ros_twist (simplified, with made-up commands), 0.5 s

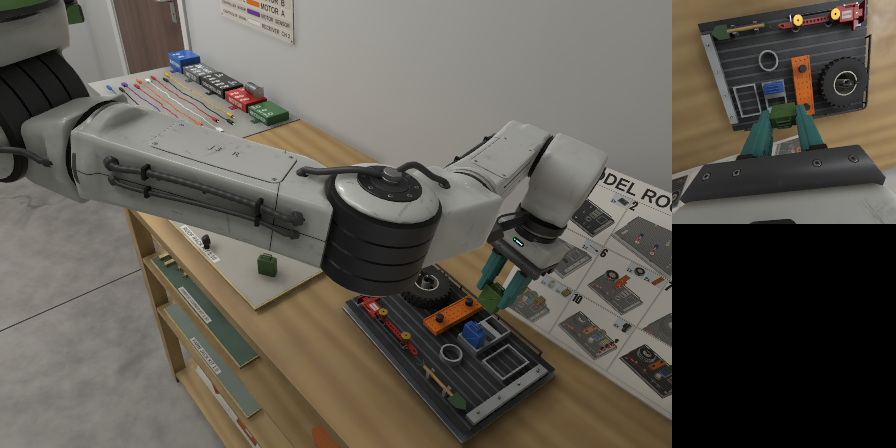R 825 -318 124, -16 12 -98, 13 99 10, 34. Base. Camera 269 -532 649, 55 58 -60, 74 -67 3

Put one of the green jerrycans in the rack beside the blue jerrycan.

twist: {linear: {x: -0.002, y: -0.019, z: -0.078}, angular: {x: 0.00, y: 0.01, z: -0.04}}
gripper: {position: 0.028}
cmd_vel: {linear: {x: 0.000, y: 0.000}, angular: {z: 0.000}}
